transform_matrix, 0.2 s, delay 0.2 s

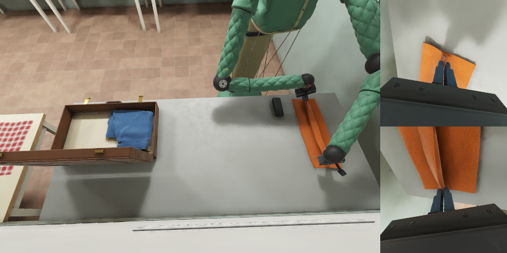R 505 153 847, 5 46 -88, -11 -88 -47, 4. L 962 87 846, 6 46 -89, -12 -88 -46, 4. Base. Camera 1092 -736 1894, -43 5 -90, 16 99 -2
right matrix: 0.993 -0.111 0.051 0.505 -0.122 -0.877 0.465 0.153 -0.007 -0.467 -0.884 0.847; gripper: 0.004
left matrix: 0.992 -0.115 0.059 0.962 -0.129 -0.878 0.461 0.087 -0.002 -0.464 -0.886 0.846; gripper: 0.004
base: 0.000 0.000 0.000

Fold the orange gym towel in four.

right matrix: 0.992 -0.108 0.060 0.502 -0.123 -0.857 0.501 0.138 -0.002 -0.505 -0.863 0.833; gripper: 0.000
left matrix: 0.992 -0.114 0.059 0.960 -0.129 -0.859 0.496 0.073 -0.006 -0.500 -0.866 0.831; gripper: 0.000
